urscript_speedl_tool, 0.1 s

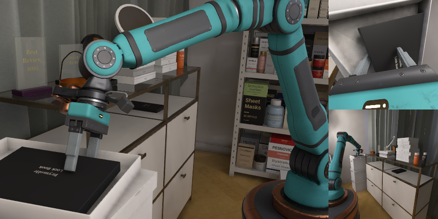R -160 285 616, -11 91 -41, -22 -43 -88, 75. Camera 416, 1 25 97, 100 -4 0

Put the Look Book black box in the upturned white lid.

speedl(in_tool([0.005, -0.039, -0.019, 0.00, 0.00, 0.00]), a=5)
rq_move(74)
